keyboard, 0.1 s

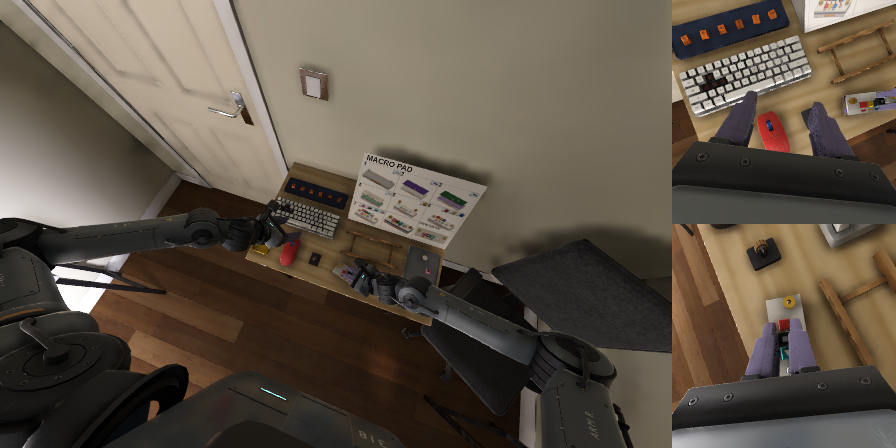R 49 831 130, -50 79 34, 56 0 83, 17. L -152 702 260, 45 81 38, 65 0 -76, 60. Base. Camera 903, 0 93 36, 100 0 0

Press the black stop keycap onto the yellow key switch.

R> a1 f1 x16
